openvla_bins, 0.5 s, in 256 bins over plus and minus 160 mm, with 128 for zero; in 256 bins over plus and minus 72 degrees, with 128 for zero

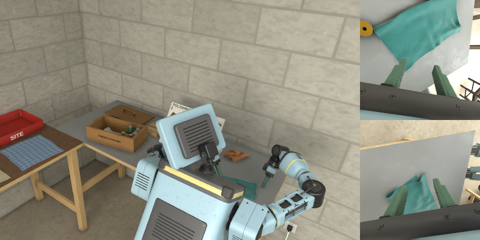R 467 357 1590, -35 90 25, -40 10 -91, 52. L 215 309 1653, 38 91 17, 48 -4 -88, 52. Base. Camera 1137, 6 -88 -48

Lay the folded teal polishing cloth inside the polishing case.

112 121 129 137 160 133 141 155 115 141 143 104 135 142 128 128 128
